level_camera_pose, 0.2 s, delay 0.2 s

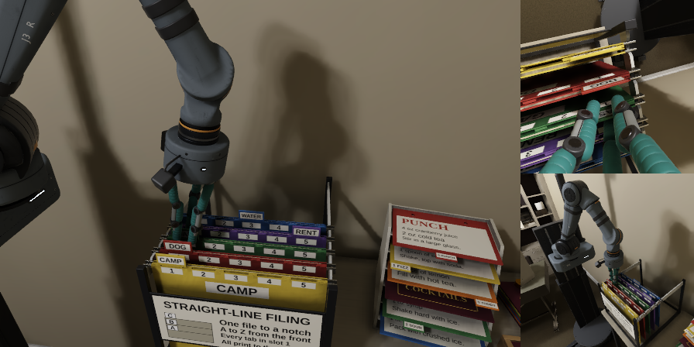R -144 397 512, -22 98 3, -91 -19 -36, 18. Camera 674, -1 47 88, 100 2 0
R464599378478598503409481464018

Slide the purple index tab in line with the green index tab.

R464598378478597504409481464022
